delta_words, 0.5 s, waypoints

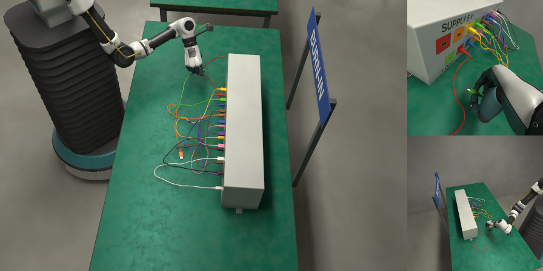R 31 1285 1254, 27 96 2, 7 0 -100, 0, tips 17 35 106, 19 53 108, 7 45 63, -10 44 56, -22 42 51. Base. Camera 1344, 3 82 57, 100 -3 0

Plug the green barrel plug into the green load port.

R right 36 down 21 near 63 cw 8 tipright 1t504523484i506476478m500500499r500500499l500500500 B500500500
